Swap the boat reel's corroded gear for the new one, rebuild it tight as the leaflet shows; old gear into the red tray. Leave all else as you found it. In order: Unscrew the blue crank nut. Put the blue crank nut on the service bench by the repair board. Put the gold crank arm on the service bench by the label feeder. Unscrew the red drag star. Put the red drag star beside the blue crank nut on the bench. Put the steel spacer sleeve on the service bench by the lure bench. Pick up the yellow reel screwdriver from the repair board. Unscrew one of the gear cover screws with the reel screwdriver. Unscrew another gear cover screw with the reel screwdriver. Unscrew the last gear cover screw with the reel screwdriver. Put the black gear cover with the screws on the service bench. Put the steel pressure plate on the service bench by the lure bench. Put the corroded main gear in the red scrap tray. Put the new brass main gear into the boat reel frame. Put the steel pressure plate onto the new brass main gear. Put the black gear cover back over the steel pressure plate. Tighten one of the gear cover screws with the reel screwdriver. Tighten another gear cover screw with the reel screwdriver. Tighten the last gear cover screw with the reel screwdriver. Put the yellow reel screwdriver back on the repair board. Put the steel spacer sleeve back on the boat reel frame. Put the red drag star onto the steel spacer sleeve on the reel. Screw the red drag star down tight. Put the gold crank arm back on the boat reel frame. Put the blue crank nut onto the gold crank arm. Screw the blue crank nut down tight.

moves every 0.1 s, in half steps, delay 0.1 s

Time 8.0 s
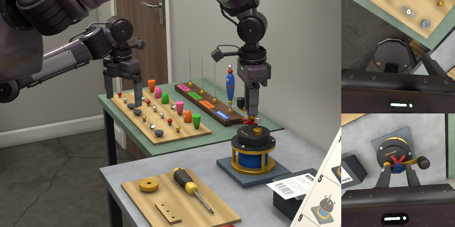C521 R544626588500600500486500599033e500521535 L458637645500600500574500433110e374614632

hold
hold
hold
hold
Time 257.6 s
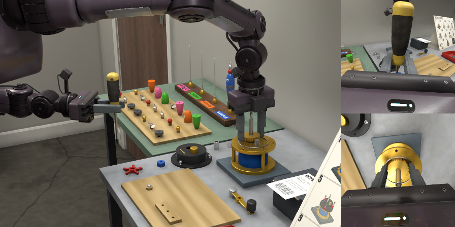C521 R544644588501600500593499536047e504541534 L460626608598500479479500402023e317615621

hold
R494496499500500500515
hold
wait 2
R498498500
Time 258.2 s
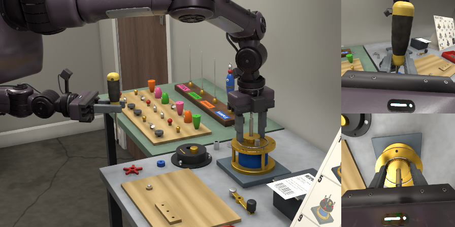C521 R543644588500600500593500537062e504541534 L460626608598500479479500402023e317615621

hold
R498496500
R496480499
R496462499
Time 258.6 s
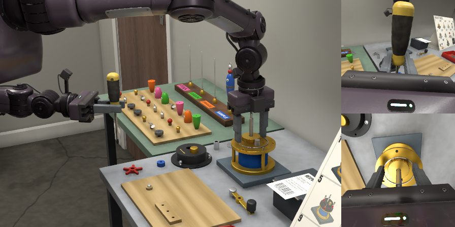C521 R543644588500600500593500536062e504541533 L460626608598500479479500402023e317615621

R498442500
R498430500
R496424499e495470493
R496428499
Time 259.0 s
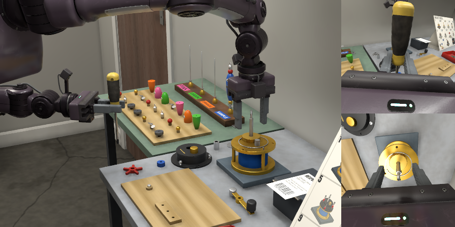C521 R543633588500600500593500537062e503538531 L460626608598500479479500402023e317615621

R498446500
R498466502
R496470509
R492468523500500500471
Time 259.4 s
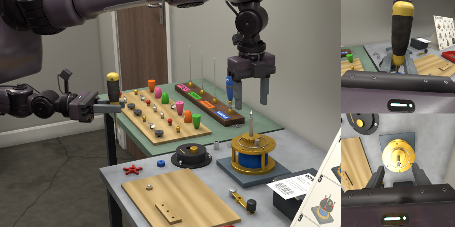C521 R543621588500600500593500536062e502533530 L460626608598500479479500402023e317615621

R487482548
R484502572
R481518586
R481528590
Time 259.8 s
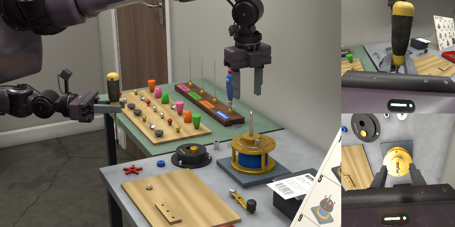C521 R542618598500600500593500536042e503532537 L460626607598500479479500402023e317615621

R483542580
R486556564
R488570553
R489580547
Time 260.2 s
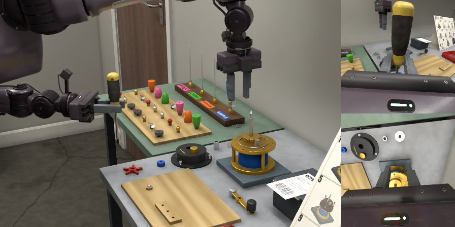C521 R538630617500600500593500536033e504537557 L460626608598500479479500402023e317615621

R488584542
R489578537
R494558523
R496534511
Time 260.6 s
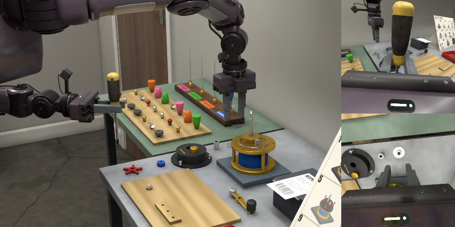C521 R537648626500600499593500536033e501547568 L460626608598500479479500402023e317615621

R497514504
hold
hold
R496498499
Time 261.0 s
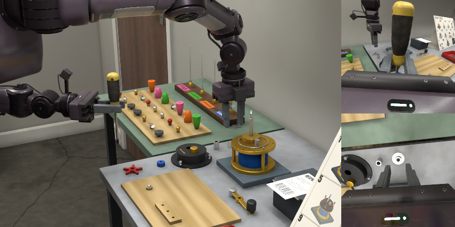C521 R537651626500600500593500536033e501549569 L460626607598500479479500402023e317615621

R496500499
R496506499
R498518500
R498536500
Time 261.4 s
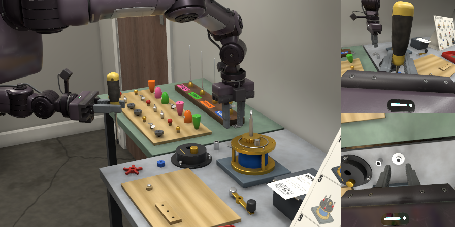C521 R537653626500600500593500536033e501550570 L460626608598500479479500402023e317615621

R498548498
R498548498
R496540499
R496524499
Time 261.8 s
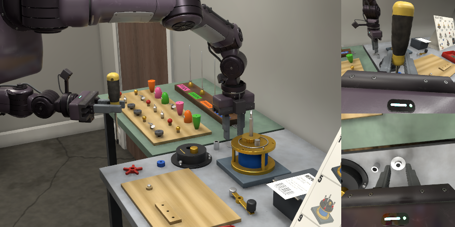C521 R537663626500600500593500536033e499556573 L460626608598500479479500402023e317615621

R496510499
R498502500
hold
hold
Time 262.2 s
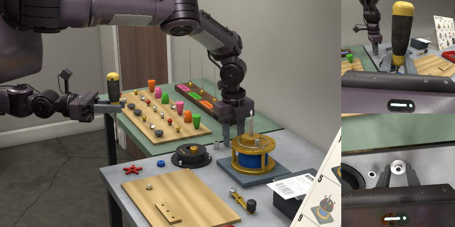C521 R537666626500600500593500536033e498558574 L460626608598500479479500402023e317615621

R496498499500498500467
hold
hold
hold
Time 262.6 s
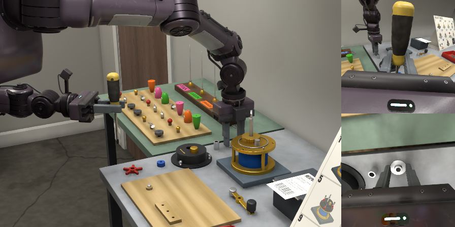C521 R537666626500600500593500537033e498558574 L460626608598500479479500402023e317615621

hold
hold
hold
hold
